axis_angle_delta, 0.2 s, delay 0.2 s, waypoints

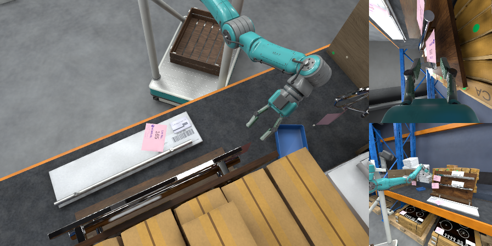R 1016 494 1270, 72 -40 -57, 50 86 2, 47. Camera 1428 412 2060, -41 -16 -90, -34 94 -1

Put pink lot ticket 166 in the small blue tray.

position: 1.3 -0.6 -2.0; rotation: -0.18 0.84 0.51 0.5
